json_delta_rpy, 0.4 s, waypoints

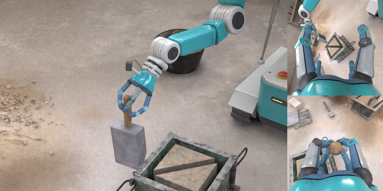R 731 -302 321, 78 -11 -61, -56 -55 -62, 21, tips 0 -12 120, 12 0 120, 0 22 121, -22 0 121. L 473 112 412, 6 -88 -47, -100 -1 -9, 126, tips 0 73 123, 73 0 123, 0 -73 123, -73 0 123. Camera 1572 462 1168, -63 -52 -58, -62 79 -3

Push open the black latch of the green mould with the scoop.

{"right": {"position": {"x": -10.8, "y": 1.8, "z": -17.0}, "rotation": {"roll": 0.4, "pitch": -1.9, "yaw": 0.1}, "grip": 0.04, "thumb": {"thumb_x": -2.0, "thumb_y": 5.9, "thumb_z": -4.2}, "index": {"index_x": -10.5, "index_y": 11.0, "index_z": -6.1}, "middle": {"middle_x": -8.0, "middle_y": -36.4, "middle_z": -26.7}, "ring": {"ring_x": 35.6, "ring_y": 9.0, "ring_z": -26.4}}, "left": {"position": {"x": 0.5, "y": -0.1, "z": 0.0}}}
